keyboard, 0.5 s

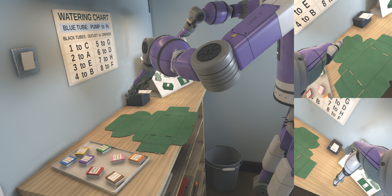R 164 143 1200, 0 100 0, -93 0 37, 96, tips 15 -12 123, 21 106 124, 4 106 125, -13 107 122. L -14 262 827, 19 98 -2, 76 -16 -63, 28, tips 55 -104 74, 27 -142 99, 4 -153 102, -17 -145 97. Base. Camera 1241, -3 30 95, 99 11 0

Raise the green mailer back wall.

L> a5 f32 s116 k4 e6 j2 thumb 2 1 0 index 0 0 -1
